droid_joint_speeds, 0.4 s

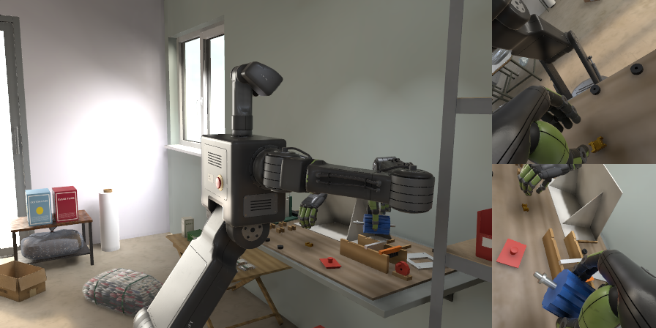R joints 85 62 -86 123 83 -53 7, 416 -146 200, 1 1 -100, 57 82 2, 53, tips 15 14 124, 23 82 125, 6 82 125, -10 43 56, -22 42 51. L joints 84 41 -100 82 118 -97 -125, 410 222 102, -1 0 -100, 97 25 -1, 31, tips 15 -24 124, 21 -70 125, 4 -70 125, -12 -70 122, -28 -72 109. Torso joints 424. Base. Camera -481 -1157 571, 40 90 -14, 91 -41 0

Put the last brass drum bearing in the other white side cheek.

[0.00, 0.00, 0.00, 0.00, 0.00, 0.00, 0.00, 0.61, 0.000, 0.000, 0.000, 0.000, 0.000, 0.000, 0.000, 0.000, 0.000, 0.000, 0.000, 0.000, 0.000, 0.000, 0.000, -0.23, -0.09, -0.01, -0.19, -0.14, 0.16, -0.13, 0.68, 0.000, 0.000, 0.000, 0.000, 0.000, 0.000, 0.000, 0.000, 0.000, 0.000, 0.000, 0.000, 0.000, 0.000, 0.000, 0.000, 0.000, 0.000, 0.000]
